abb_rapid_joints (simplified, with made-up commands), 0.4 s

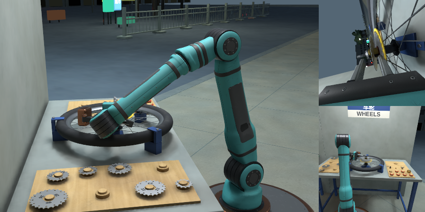R joints -7 10 113 -70 108 37, 621 -129 133, -31 -94 -10, 3 10 -100, 40. Camera 884 1357 601, -29 -92 -28, -95 30 0
MoveAbsJ [-7.4,9.9,112.9,-70.4,108.0,37.3], v10, fine, tool0;
g_MoveTo 39.5;

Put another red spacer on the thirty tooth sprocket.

MoveAbsJ [-9.1,8.5,109.0,-64.9,106.9,34.4], v80, fine, tool0;
